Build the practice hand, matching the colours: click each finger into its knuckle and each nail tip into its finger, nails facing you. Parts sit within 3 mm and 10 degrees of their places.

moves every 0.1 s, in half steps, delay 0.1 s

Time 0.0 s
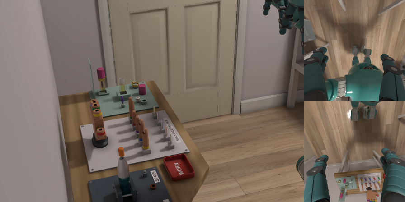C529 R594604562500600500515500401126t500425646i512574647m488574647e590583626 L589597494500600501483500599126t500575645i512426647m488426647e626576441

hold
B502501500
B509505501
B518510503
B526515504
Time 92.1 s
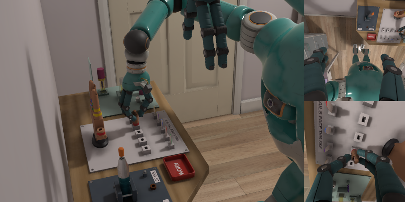C529 R479661517492600496415491448013t500484645i512514647m488514647e515592586 L519570422500600501474500597126t500575645i512426647m488426647e566547376

R500486500t500502499i500497499m500498499
R500466500t500508496i500494497m500495497
R495440494t500514494i500491496m500491496
R488418483t500515494i500490496m500490496
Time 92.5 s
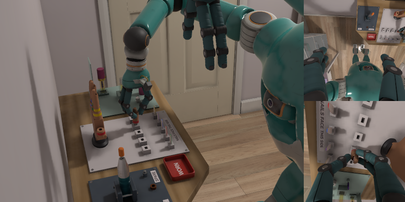C529 R479658517492600496415491448010t500485645i512512647m488513646e515591587 L519570422500600501474500597126t500575645i512426647m488426647e566547376

R479414468t500509496i500493497m500493497
R470418454t500508497e472474454
R463424443
R458428439
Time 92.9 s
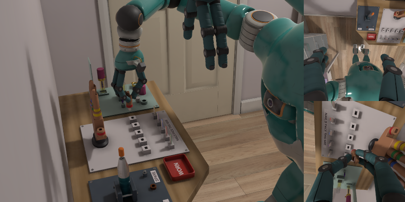C529 R475640511492600495415491447008t500486645i512511646m488513646e512586580 L519570422500600501474500597126t500575645i512426647m488426647e566547376

R458430435
R458434437500500500500
R460442439
R463456443
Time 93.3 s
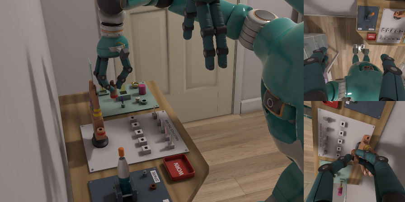C529 R466624497493600495415492447009t500486645i512511646m488513646e504581565 L519570422500600501474500597126t500575645i512426647m488426647e566547376

R467486451
R475518462e488502459
R482552476e490516481
R491572487e492526499
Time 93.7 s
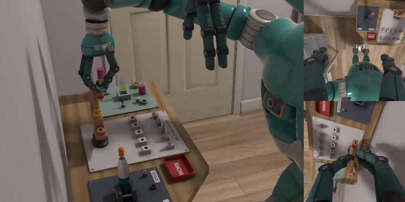C529 R459621486493600495415492447009t500486645i512511646m488513646e500580551 L519570421500600501474500597126t500575645i512426647m488426647e566547376

R497572494
R500556498
R500538500
R500522502
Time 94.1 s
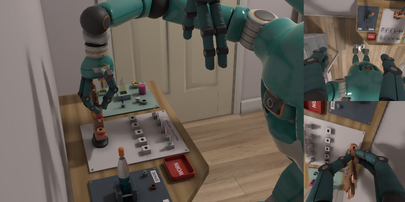C529 R457635484493600496415492447009t500486645i512511646m488513646e498585551 L519570422500600501474500597126t500575645i512426647m488426647e566547376

R500510500
R500504500
R500502500
hold
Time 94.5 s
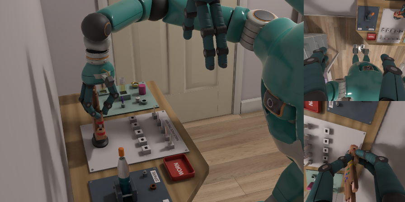C529 R457638484493600495415491447009t500486645i512511646m488513646e498587552 L519570422500600501474500597126t500575645i512426647m488426647e566547376

hold
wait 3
R498504498502500496500
R496506496503500494500
R498508496504500496500
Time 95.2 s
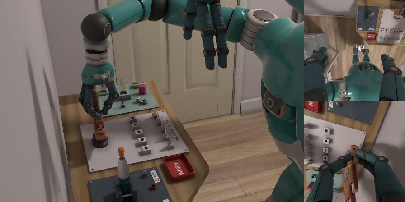C529 R457638484494600496415493447009t500486645i512511646m488513646e497587551 L519570422500600501474500597126t500575645i512426647m488426647e566547376

R500510498502500500500
R500510500
R500508500
R500508500
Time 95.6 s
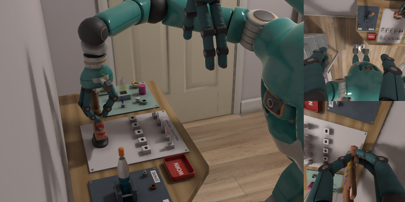C529 R457641484495600497415495447009t500486645i512511646m488513646e497588550 L519570422500600501474500597126t500575645i512426647m488426647e566547376

R500510500
hold
hold
R500500500
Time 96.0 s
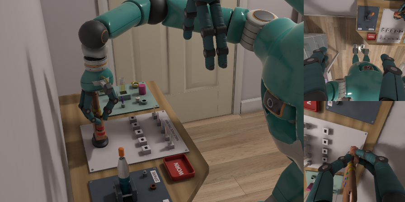C529 R457642484495600497415495447009t500486645i512511646m488513646e497589550 L519570422500600501474500597126t500575645i512426647m488426647e566547376

hold
Rt500511496i500492497m500492497
R500508500t500514494i500490496m500489496
R500516500t500515493i500489495
R500518500m500488495
R500520500t500515493i500488495m500487495
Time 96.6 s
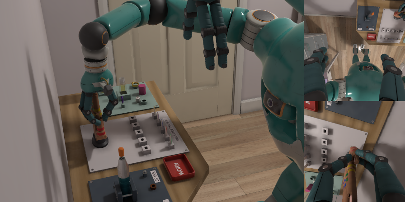C529 R457643484495600497415494447008t500487644i512511646m488513646e497590550 L519570422500600501474500597126t500575645i512426647m488426647e566547376

R500526500t500517492i500487495m500485494
R500528500t500519491i500485494m500483493
R500526500t500520490i500485493
hold
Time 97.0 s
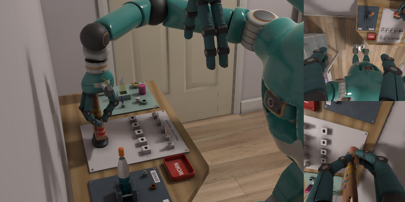C529 R457644484494600497415493448006t500487644i512509645m488512645e497590550 L519570422500600501474500597126t500575645i512426647m488426647e566547376

R500518500t500520490
R500508500
R500502500
R500496500
R500494498
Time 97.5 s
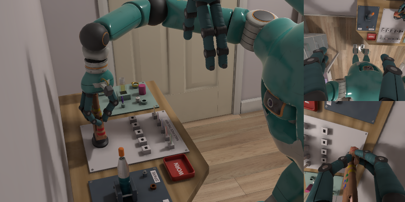C529 R457644484495600497415494447006t500487644i512509645m488512646e497590550 L519570422500600501474500597126t500575645i512426647m488426647e566547376

Rt500518492i500487494m500485494
Rt500519491i500486494m500484493
Rt500520490m500483493
hold
Ri500486493
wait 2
Rt500494500i500507499m500508500
Rt500491500i500510501m500508499
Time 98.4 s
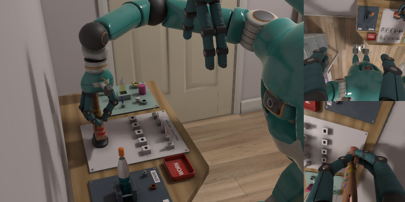C529 R457643484495600497415495447006t500487644i512509645m488512646e497590550 L519570422500600501474500597126t500575645i512426647m488426647e566547376

Rt500489500i500516505
Rt500493500i500516504m500506500
R500504502t500500501i500517503m500501501
Rt500504501i500515501m500498501
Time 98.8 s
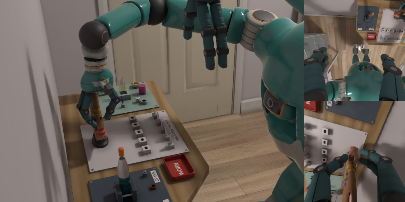C529 R457643484495600497415494447029t500477644i512525649m488520645e497590550 L519570422500600501474500597126t500575645i512426647m488426647e566547376

Ri500515501
Ri500514500
Ri500513498
Ri500511498
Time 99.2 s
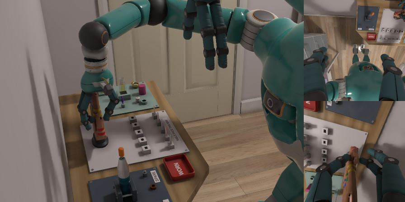C529 R457643484495600497415495447032t500481645i512542650m488518646e497590550 L519570422500600501474500597126t500575645i512426647m488426647e566547376

Ri500511497
Ri500510498
R500496500i500504499
R500484500i500504499
